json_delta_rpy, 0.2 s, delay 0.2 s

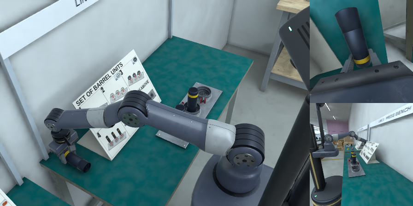R 706 181 22, 1 0 -100, 6 100 0, 45. Base. Camera -5 666 1069, 37 -62 -69, -86 -50 -1

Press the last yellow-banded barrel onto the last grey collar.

{"arm": {"position": {"x": -7.2, "y": 9.1, "z": 13.8}, "grip": 0.29}}
